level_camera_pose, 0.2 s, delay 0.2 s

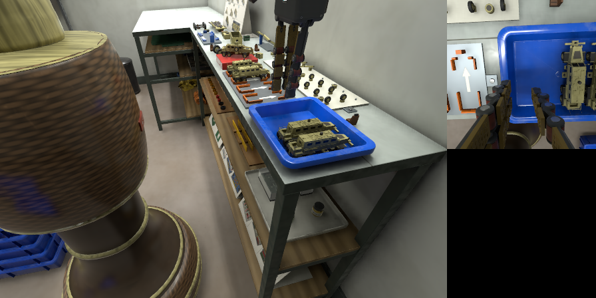R 127 187 447, 0 100 1, 22 1 -97, 29. Base. Camera 1052, -2 62 78, 100 4 0
R532547362500600501522501403029 B500500500

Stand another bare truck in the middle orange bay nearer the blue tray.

R537547341500600500522500402029
